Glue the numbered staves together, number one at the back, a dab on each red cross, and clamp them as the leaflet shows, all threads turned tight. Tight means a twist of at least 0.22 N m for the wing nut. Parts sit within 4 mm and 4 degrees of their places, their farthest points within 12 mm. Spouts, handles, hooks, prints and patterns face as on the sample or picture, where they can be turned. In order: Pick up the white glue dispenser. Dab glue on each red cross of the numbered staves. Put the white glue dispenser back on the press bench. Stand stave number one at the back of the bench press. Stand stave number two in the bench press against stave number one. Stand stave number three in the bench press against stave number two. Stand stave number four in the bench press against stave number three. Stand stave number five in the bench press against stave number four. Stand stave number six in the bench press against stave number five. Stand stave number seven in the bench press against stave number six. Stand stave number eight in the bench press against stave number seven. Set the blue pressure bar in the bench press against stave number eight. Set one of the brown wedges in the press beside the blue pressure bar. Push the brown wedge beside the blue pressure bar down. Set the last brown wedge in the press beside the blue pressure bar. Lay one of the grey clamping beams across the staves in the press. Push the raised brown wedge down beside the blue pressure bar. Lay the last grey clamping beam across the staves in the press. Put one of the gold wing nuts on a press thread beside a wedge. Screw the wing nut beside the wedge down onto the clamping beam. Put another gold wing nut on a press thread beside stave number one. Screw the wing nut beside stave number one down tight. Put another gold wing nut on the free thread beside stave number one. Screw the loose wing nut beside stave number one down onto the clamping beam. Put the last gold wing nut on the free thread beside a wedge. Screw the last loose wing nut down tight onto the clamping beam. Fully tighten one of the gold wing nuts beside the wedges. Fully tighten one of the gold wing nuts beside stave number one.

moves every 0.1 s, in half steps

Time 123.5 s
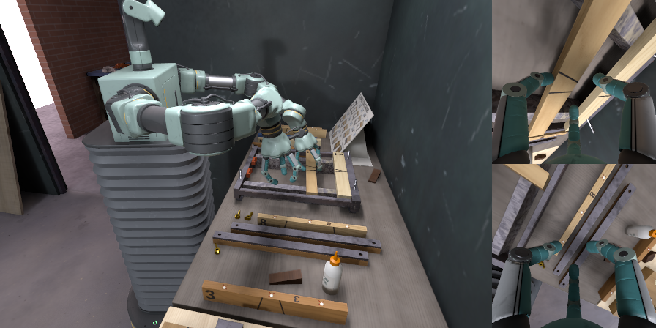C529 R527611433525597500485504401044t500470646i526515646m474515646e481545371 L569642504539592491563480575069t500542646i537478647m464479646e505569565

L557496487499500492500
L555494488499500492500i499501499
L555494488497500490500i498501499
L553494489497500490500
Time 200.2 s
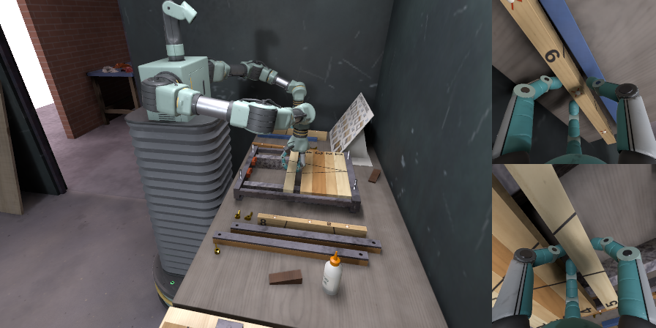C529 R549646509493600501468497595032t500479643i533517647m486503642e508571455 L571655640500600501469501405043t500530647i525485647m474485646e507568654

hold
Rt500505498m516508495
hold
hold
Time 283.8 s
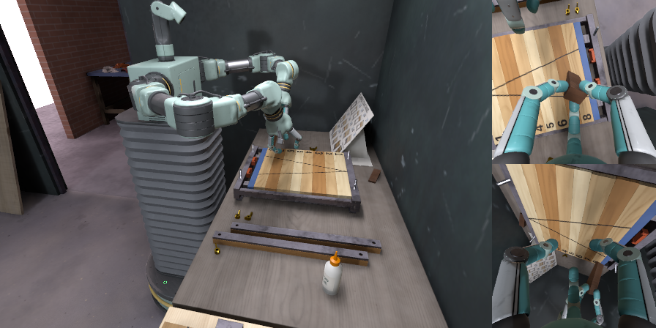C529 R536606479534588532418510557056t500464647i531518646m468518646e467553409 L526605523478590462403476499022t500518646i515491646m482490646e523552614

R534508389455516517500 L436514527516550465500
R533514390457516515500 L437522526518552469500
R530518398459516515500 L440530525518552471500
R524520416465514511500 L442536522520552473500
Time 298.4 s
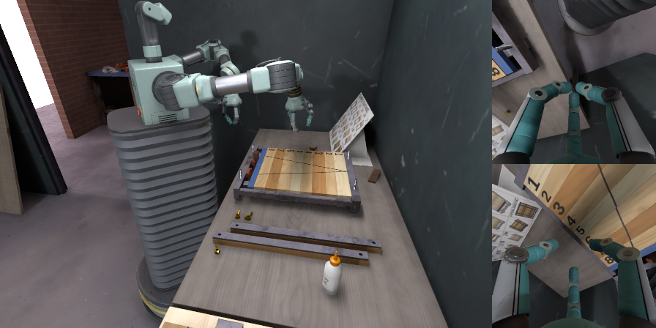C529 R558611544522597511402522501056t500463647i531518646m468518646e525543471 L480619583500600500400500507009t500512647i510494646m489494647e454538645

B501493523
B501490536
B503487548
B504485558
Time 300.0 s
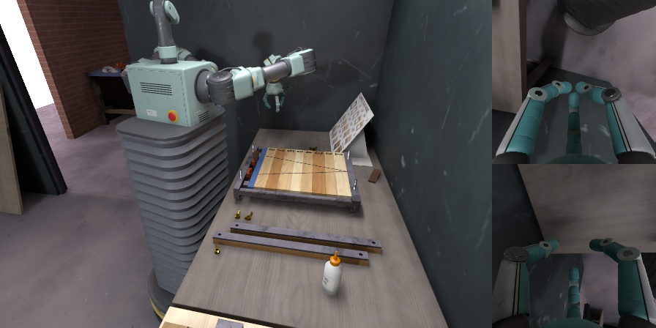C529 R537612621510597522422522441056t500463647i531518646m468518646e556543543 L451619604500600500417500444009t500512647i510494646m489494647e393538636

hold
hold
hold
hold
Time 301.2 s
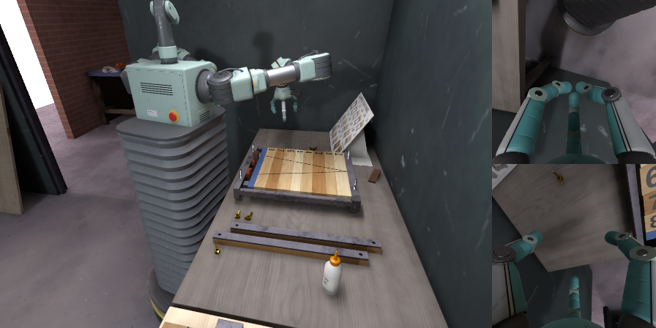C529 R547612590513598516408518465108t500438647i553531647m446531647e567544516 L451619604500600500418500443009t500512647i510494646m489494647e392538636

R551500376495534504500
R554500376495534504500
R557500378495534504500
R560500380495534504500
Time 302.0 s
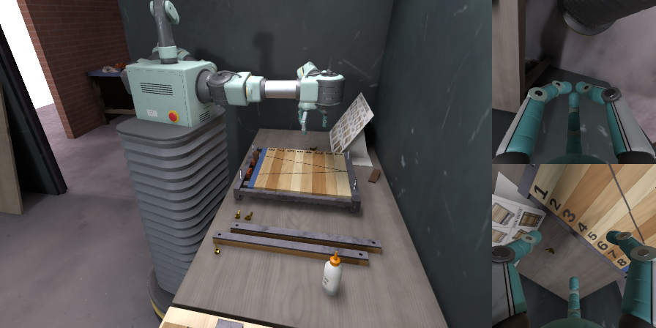C529 R572614545512599504401512509110t500437646i554531647m445531646e564555472 L451619604500600500418500443009t500512647i510494646m489494647e392538636

R589502402496534502500
R596504409495534504500
R605504418495534504500
R612508431494530501500
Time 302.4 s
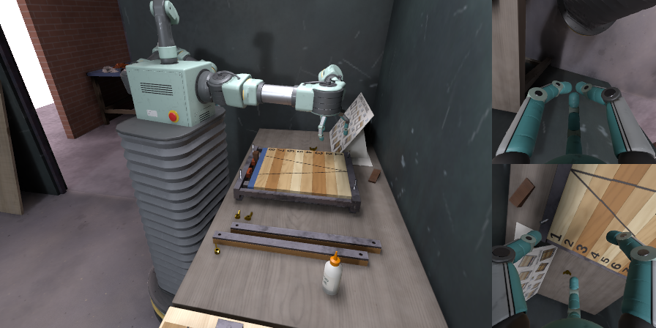C529 R591615527510600499405510531110t500437646i554531647m445531646e560559462 L451619604500600500418500443009t500512647i510494646m489494647e392538636

R618510443496524499500
R621516460498514499500
R622524472
R612540485
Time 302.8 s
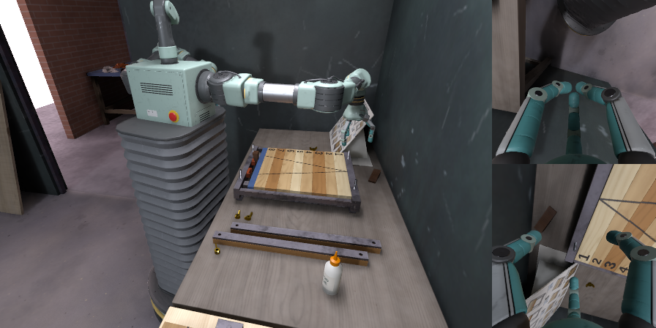C529 R614619518508600496409509541110t500437646i554531647m445531646e563557467 L451619604500600500418500443009t500512647i510494646m489494647e392538636

R600552496e530482591 Le503502500
R575566505
R555570513
R532578514500500497500
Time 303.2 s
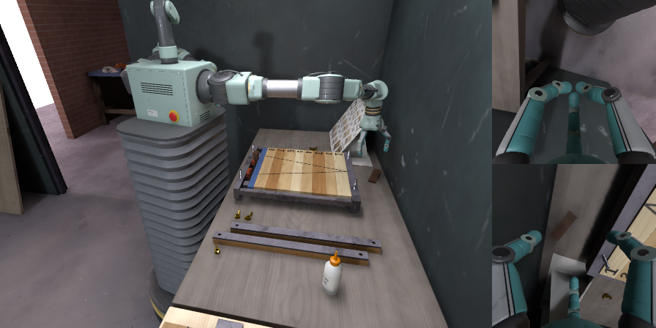C529 R630631518508600496409509541110t500437646i554531647m445531646e567556482 L451619604500600500418500443009t500512647i510494646m489494647e392538636

R518578513
R510576510
R507572508
R504548505
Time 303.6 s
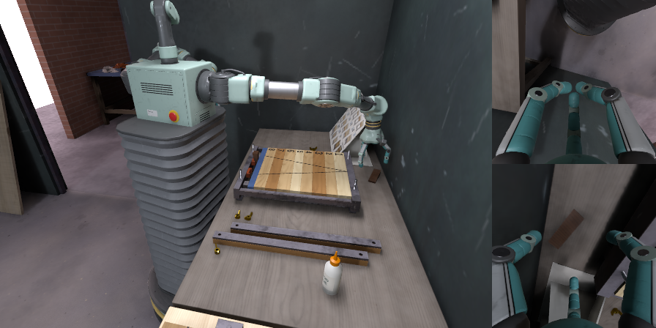C529 R634646520509600496409510541110t500437646i554531647m445531646e568563493 L451619604500600500418500443009t500512647i510494646m489494647e391538636

hold
hold
R494494498
hold
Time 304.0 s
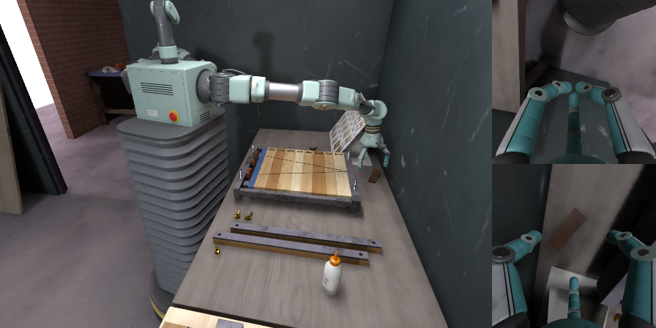C529 R634649521509599496409510541110t500437646i554531647m445531646e568565495 L451619604500600500418500443009t500512647i510494646m489494647e392538636

R491506499
R486526499498498499500
R484542498
R488546499
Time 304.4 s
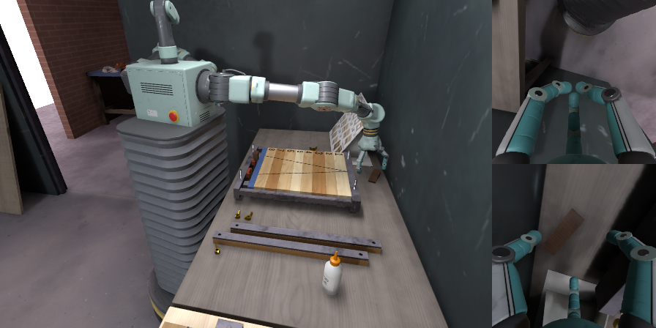C529 R633654521510599495409511540110t500437646i554531647m445531646e568566495 L451619604500600500418500443009t500512647i510494646m489494647e392538636

R493540500
R496530499
R496516499
hold
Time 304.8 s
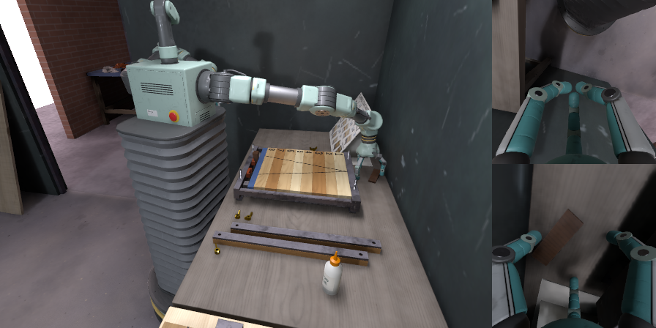C529 R632661521510599495409511540110t500437646i554531647m445531646e568571498 L451619604500600500418500443009t500512647i510494646m489494647e392538636

hold
R496496499
hold
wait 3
R494494501
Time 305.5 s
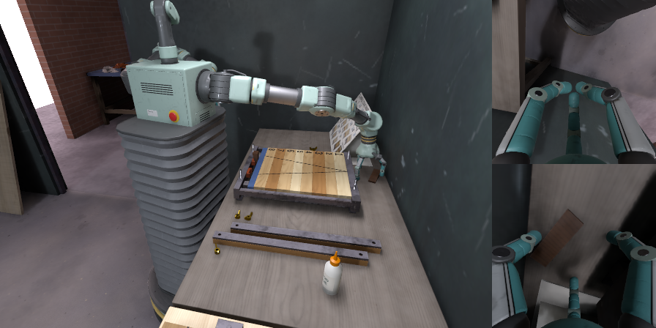C529 R632661521510599495409511540110t500437646i554531647m445531646e568571498 L451619604500600500418500443009t500512647i510494646m489494647e392538636

R493492502
hold
hold
hold
Rt500510500i493496500m507496500
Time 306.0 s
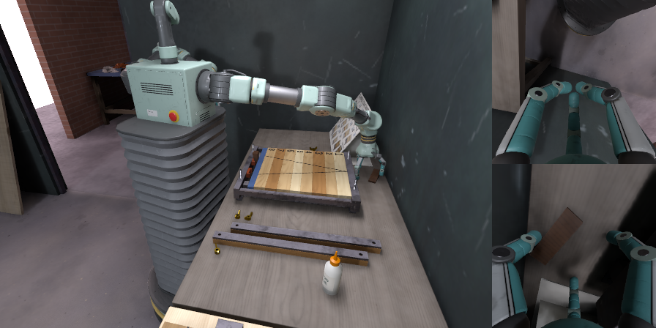C529 R632661521510599495409511540109t500437646i554531647m446531646e568571498 L451619604500600500418500443009t500512647i510494646m489494647e392538636

Rt500515500i490494500m511494500
Ri490494500m511494500
Rt500506500i490494500m511494500
Ri490494500m511494500
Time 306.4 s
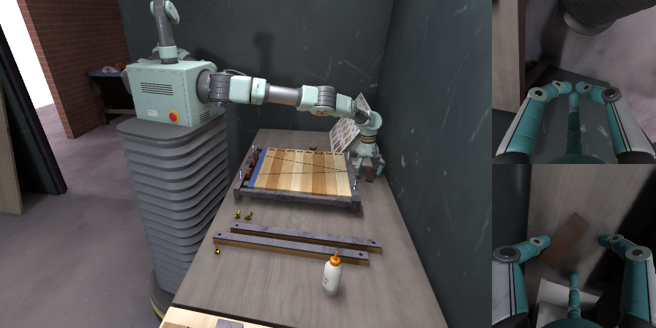C529 R632661521510599495409511540081t500451647i542524647m459524646e568571498 L451619604500600500418500443009t500512647i510494646m489494647e392538636

Rt500502500i490494500m510494500
Rt500508500i491495500m508495500
Rt500512500i496497500m504497500
Rt500503499i496498499m504498499
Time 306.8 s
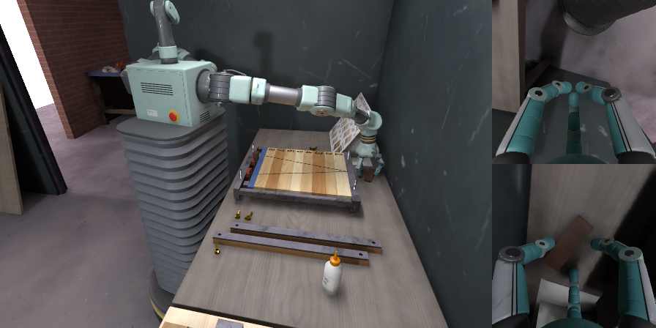C529 R632661521510599495409511540061t500460647i533519647m467519646e568571498 L451619604500600500418500443009t500512647i510494646m489494647e392538636

Rt500515496i478488492m522488492
Rt500529489i462478480m537478480
Rt500538483i458476470m541476470
Rt500493504i518509507m482509507
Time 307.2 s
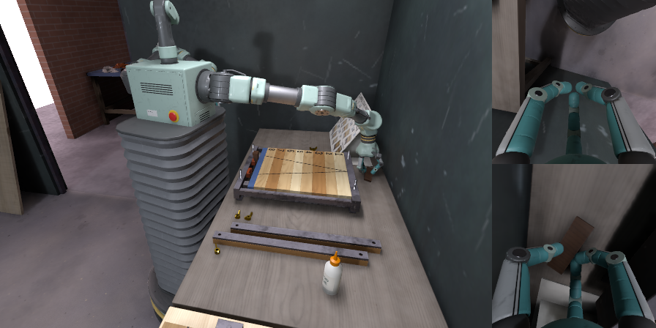C529 R632660521510599495409511540013t500473643i505506635m495506635e568571498 L451619604500600500418500443009t500512647i510494646m489494647e392538636

Rt500489505i531514512m469514512
Rt500487505i528512511m472512511
Rt500488503i512505502m488506503
Rt500494501i501501500m499501500
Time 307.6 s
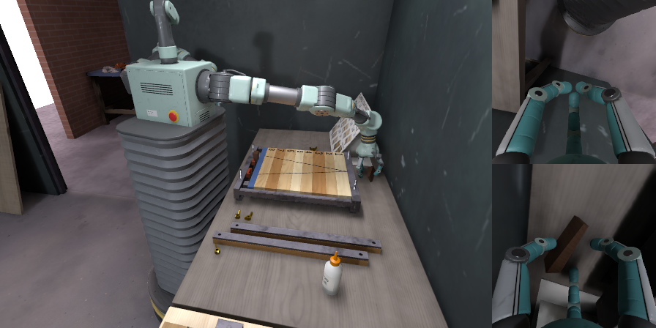C529 R632661521510599495409511540061t500460649i532518647m467518647e568571498 L451619604500600500418500443009t500512647i510494646m489494647e392538636

Rt500500499
Rt500504498i499500500
Rt500505499
Rt500504499
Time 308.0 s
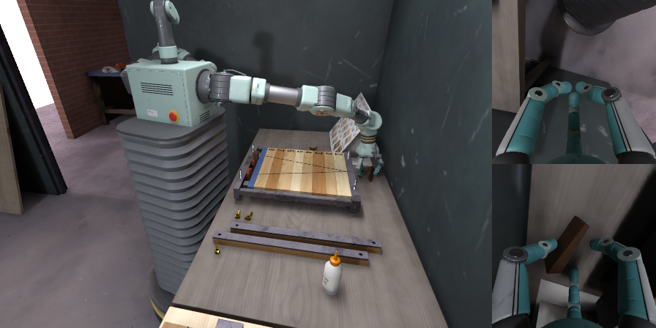C529 R632661521510599495409511540058t500463647i532518647m468518647e568571498 L451619604500600500418500443009t500512647i510494646m489494647e391538636

hold
hold
hold
R494488498
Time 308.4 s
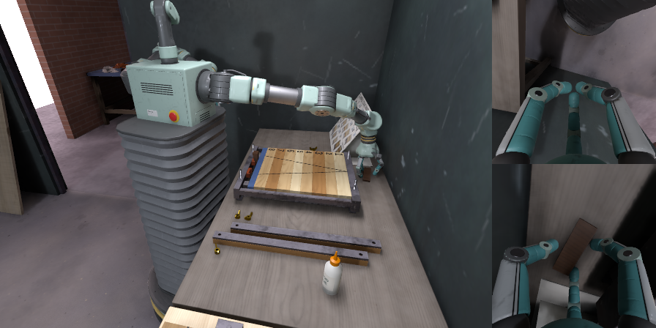C529 R632661521510599495409511540057t500464647i532518647m468519647e568571498 L451619604500600500418500443009t500512647i510494646m489494647e392538636

R491478499
R490468493501498498500
R488464486502498497500
R484468478502496497500
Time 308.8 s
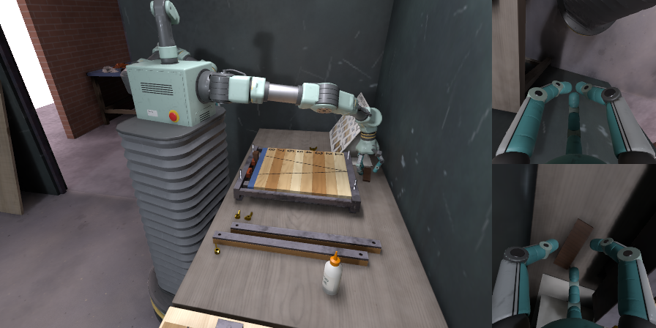C529 R631656520511599496409512539057t500464647i532518647m468519647e568567493 L451619604500600500418500443009t500512647i510494646m489494647e392538636

R479476475504496498500
R483486483504496498500
hold
hold
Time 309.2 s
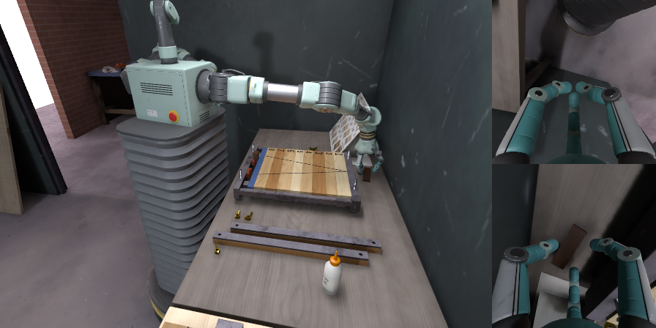C529 R629654517512599498408512537057t500464647i532518647m468519647e567564485 L451619604500600500418500443009t500512647i510494646m489494647e392538636

hold
hold
hold
R498496496
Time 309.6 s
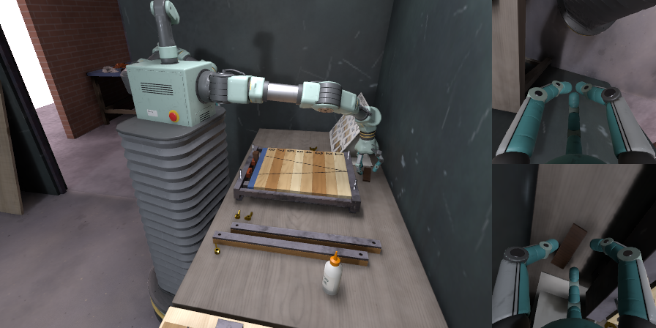C529 R629654517512599498408512537057t500464647i532518647m468519647e567564485 L451619604500600500418500443009t500512647i510494646m489494647e392538636

hold
R497496498
hold
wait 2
R501506498500502510500
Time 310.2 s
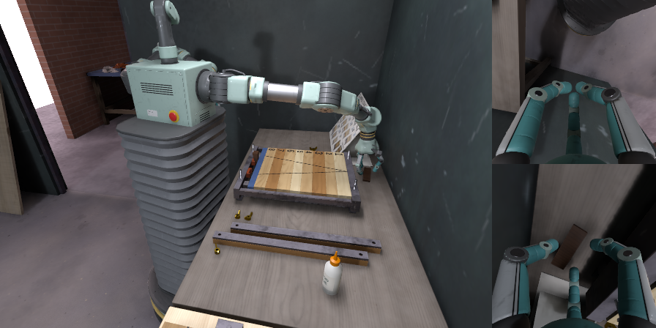C529 R629654517512599498408512537057t500464647i532518647m468519647e567564485 L451619604500600500418500443009t500512647i510494646m489494647e392538636

R503516500500502517500
R502526504501500516500
R499528502
R497526500
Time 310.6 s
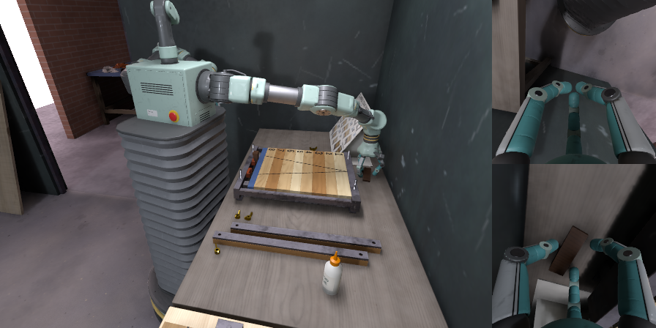C529 R630659517503600498408504538057t500464647i532518647m468519647e568570495 L451619604500600500418500443009t500512647i510494646m489494647e392538636

R497518498
R494508498
R495500496
hold
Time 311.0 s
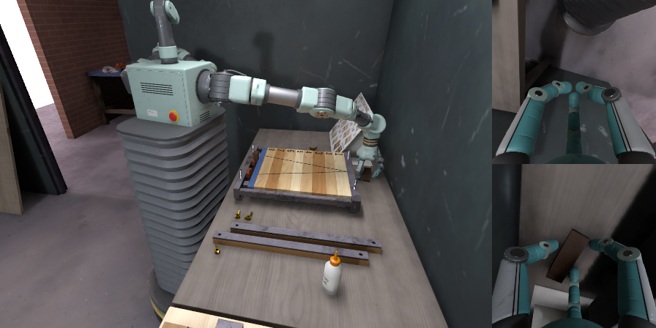C529 R630662517503600499408504538057t500464647i531518647m468519647e568572497 L451619604500600500418500443009t500512647i510494646m489494647e392538636

hold
hold
hold
R496496499t500504500i496498500m504498500 Lt500504500i504498501m497498500
Rt500505500i495497500m504497500 Lt500513500i511494501m489494500
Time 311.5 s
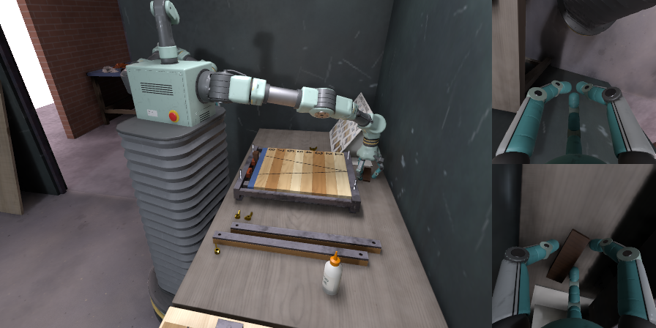C529 R630662517503600498408504538053t500466647i530517647m470518647e568572497 L451619604500600500418500443012t500514647i512493647m488493647e392538636

Rt500505500m504497500 Lt500517500i515492500m485491500
Rt500505500i495497500m504497500 Lm488493500
Rt500505500i495497500m504498500
Rt500505500m504498500
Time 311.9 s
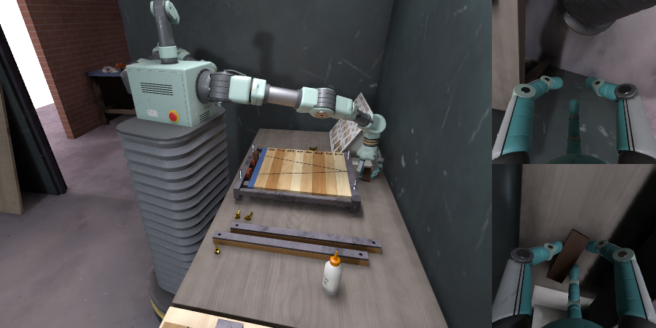C529 R630662517503600498408504538043t500471647i525515647m474515647e568572497 L451619604500600500418500443042t500529647i525486646m475485647e392538636

Rt500499500i495497500m501500500 Lt500501500
Rt500505498i494496498m505496498
Rt500510496i489493495m511492495
Rt500516494i486491493m516490493
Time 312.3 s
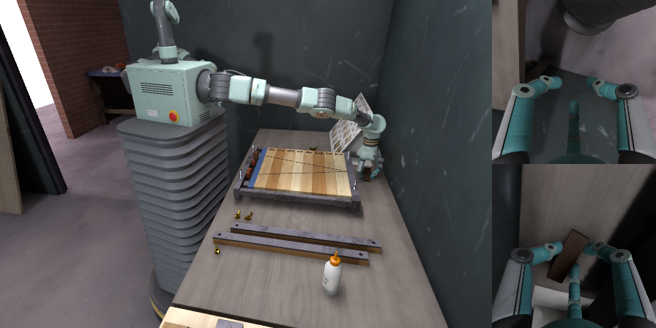C529 R630662517503600498407504538034t500472646i519513645m480513645e568573497 L451619604500600500418500443044t500530647i526485646m474485647e392538636

R496494499i489491494m512491495 L497496500500496500500
R496484499i490491495m510491495 L496484502499470494500
R496470499m506492496 L498472506497442490500
R494448498i494491496 L499464509494422488500
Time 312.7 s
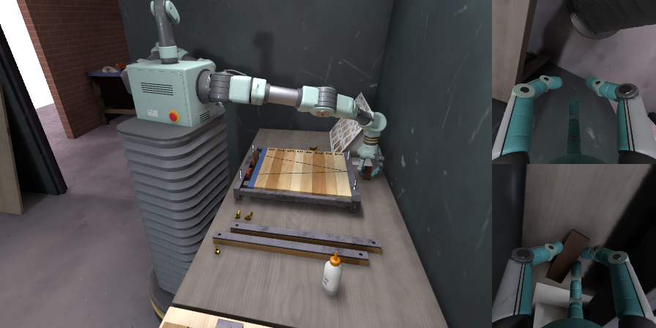C529 R630659517503600498408504538027t500472646i512513643m486513643e568571496 L451616605504600499433502425044t500530647i526485646m474485647e389539636

R490428500500498500500 L499462509492418487500
R477404511500482503500 L500460510491418486500
R460386525501464506500 L501460513489420485500
R441380536501454508500 L501460516485420484500
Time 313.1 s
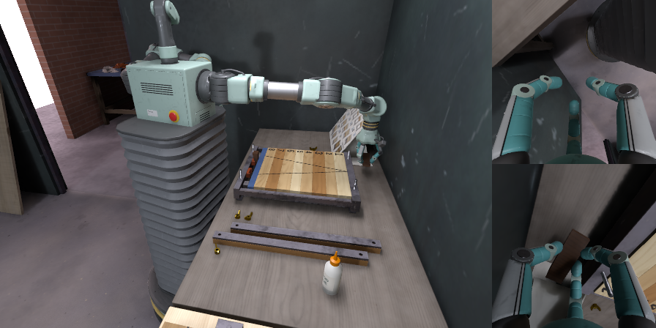C529 R626642520501600499403502524027t500472646i512513643m487513643e568561487 L452609607514599498481500402044t500530647i526485646m474485647e381540637

R428384544503452510500 L501460518481420481500
R418396552503452510500 L504460522478422476500
R412406557503452510500 L506460526474426474500
R405416562505452511500 L508462533471430469500
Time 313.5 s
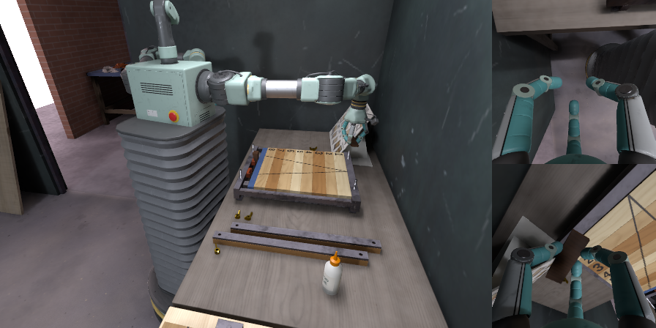C529 R610623530496600501400496493027t500472646i512513643m487513643e566555478 L454601611531595494530484406044t500530647i526485646m474485647e370545637

R400424566506454512500e498480503 L509464539466434465500
R396434568506454512500e502480511 L511472545461440459500
R392440570507456510500e505480521 L512478551459448455500
R389448570507458510500e506480526 L512488551463458456500
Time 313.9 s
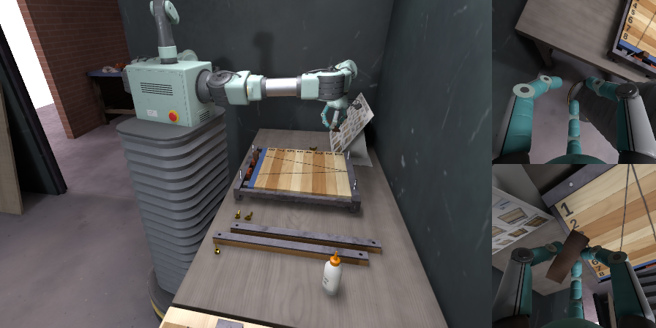C529 R591611543489599503407491463027t500472646i512513643m487513643e566552478 L457596620558581488553452430044t500530647i526485646m474485647e356557635

R390452573509460511500e507478535 L509494541470470463500
R390458573511460513500e506474539 L507498525482482477500
R390464573512462514500e507478548
R387468574512464514500e507478552
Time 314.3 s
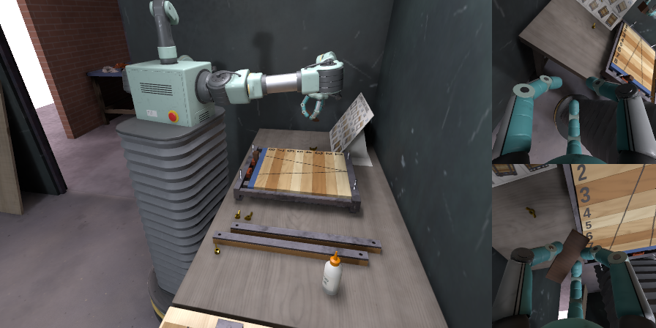C529 R570604557480598505421487440027t500472646i512513643m487513643e567548484 L459596625569571487553438442044t500530647i526485646m474485647e349566633

R386472575512466514500
R384476574512468514500i495490496m504491497
R384480574515468513500
R383484576517470515500
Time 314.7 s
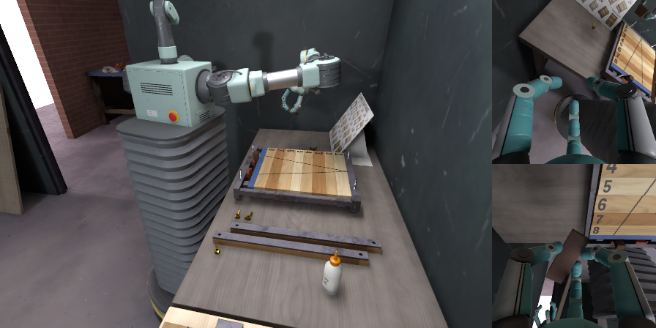C529 R548600572471595508437487423027t500472646i512513643m486512643e568545495 L459596625569571487553438442044t500530647i526485646m474485647e349565633

R385488577515472516500
R385492577515476516500
R385494577517478517500e494500587
R385498577517478517500e491504587
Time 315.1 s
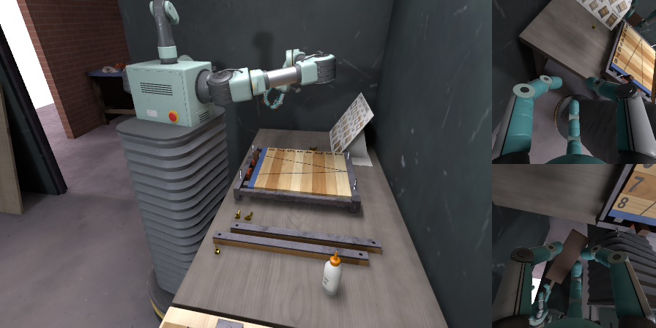C529 R526599587460591511452489413027t500472646i512513643m486512643e568544510 L459596625569571487553438442044t500530647i526485646m474485647e349565633

R386502575517480517500e488510588
R386508575519482519500e485524588
R387512576519482519500e480530592
R387518576517484520500e476534591
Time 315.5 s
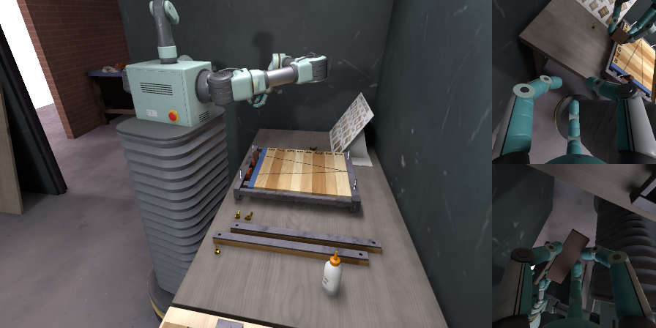C529 R504600601448584514465493407027t500472646i512513643m486512643e565547526 L459596625569571487553438442044t500530647i526485646m474485647e349565633

R389524575517484520500e471540590
R390534573520486520500e465554588 Le504502501
R397540571520488520500
R413546558517490517500
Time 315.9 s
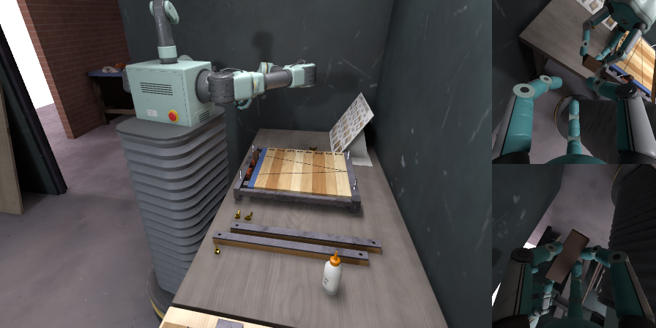C529 R483607615436575517474500403027t500472646i512513643m486512643e559556543 L459596625569571487553438442044t500530647i526485646m474485647e349565633

R435546544513492512500
R464532523510496507500
hold
hold
